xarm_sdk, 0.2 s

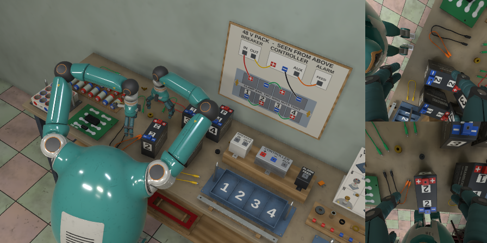R 481 -93 210, 0 0 -100, -15 -99 0, 103, tips 0 -60 145, 12 59 147, -12 59 147. L 337 -5 225, 0 1 -100, 99 13 0, 103, tips 0 60 145, 12 -60 146, -12 -60 146. Base. Camera -827 -514 1603, 67 15 -73, 28 -96 5
right.set_servo_cartesian([480.8, -92.8, 210.2, -180.0, -0.1, -8.4])
right.set_gripper_position(692)
right.move_thumb(0.0, -60.3, 145.3)
right.move_index(11.5, 59.4, 146.8)
right.move_middle(-11.5, 59.4, 146.8)
left.set_servo_cartesian([337.2, -5.1, 225.4, -179.8, -0.4, 97.6])
left.set_gripper_position(695)
left.move_thumb(0.0, 60.4, 145.4)
left.move_index(11.5, -59.7, 146.3)
left.move_middle(-11.5, -59.7, 146.3)
base.move(0.0, 0.0, 0.0)

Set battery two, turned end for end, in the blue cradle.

right.set_servo_cartesian([480.8, -92.8, 203.2, -180.0, -0.1, -8.4])
right.set_gripper_position(693)
right.move_thumb(0.0, -60.6, 145.2)
right.move_index(11.5, 59.3, 146.1)
right.move_middle(-11.5, 59.3, 146.1)
left.set_servo_cartesian([345.8, -21.4, 213.4, -179.8, -0.4, 114.1])
left.set_gripper_position(694)
left.move_thumb(0.0, 60.2, 145.3)
left.move_index(11.5, -59.9, 146.2)
left.move_middle(-11.5, -59.9, 146.2)
